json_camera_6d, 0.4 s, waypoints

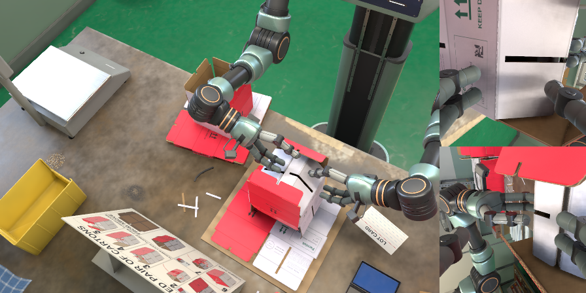R 157 31 968, 82 57 3, -25 30 92, 82, tips 0 -50 146, 12 49 147, -12 49 147. L 254 92 1011, -66 -7 74, -55 -64 -54, 60, tips 0 39 145, 12 -38 146, -12 -38 146. Base. Camera 1151, -12 -51 -85
{"right": {"position": [0.157, 0.031, 0.968], "rotation": [-0.514, 0.766, -0.386, -0.246, 0.300, 0.922], "gripper": 0.082, "thumb": [0.000, -0.050, 0.146], "index": [0.012, 0.049, 0.147], "middle": [-0.012, 0.049, 0.147]}, "left": {"position": [0.254, 0.092, 1.011], "rotation": [-0.511, 0.768, -0.387, -0.546, -0.637, -0.544], "gripper": 0.060, "thumb": [0.000, 0.039, 0.145], "index": [0.012, -0.038, 0.146], "middle": [-0.012, -0.038, 0.146]}, "base": [0.000, 0.000, 0.000]}

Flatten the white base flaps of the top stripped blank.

{"right": {"position": [0.162, 0.035, 0.969], "rotation": [-0.514, 0.766, -0.386, -0.246, 0.300, 0.922], "gripper": 0.082, "thumb": [0.000, -0.051, 0.146], "index": [0.012, 0.049, 0.147], "middle": [-0.012, 0.049, 0.147]}, "left": {"position": [0.247, 0.093, 1.020], "rotation": [-0.511, 0.768, -0.385, -0.521, -0.633, -0.573], "gripper": 0.060, "thumb": [0.000, 0.039, 0.145], "index": [0.012, -0.038, 0.146], "middle": [-0.012, -0.038, 0.146]}, "base": [0.000, 0.000, 0.000]}
